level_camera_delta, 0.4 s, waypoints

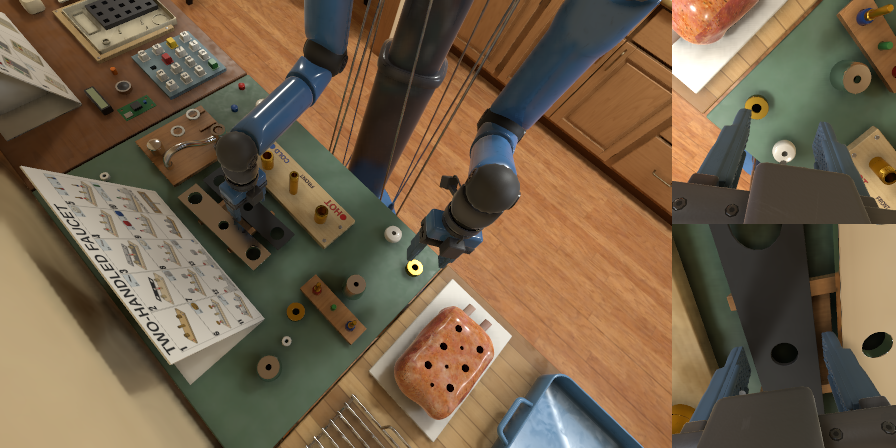R -112 797 394, 0 100 0, -66 0 -75, 67. L 275 651 230, -10 98 -16, -98 -7 16, 58. Base. Camera 1702, 12 91 40, 99 -13 0

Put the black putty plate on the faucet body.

R500500500500500500480 L500500500 B500500500
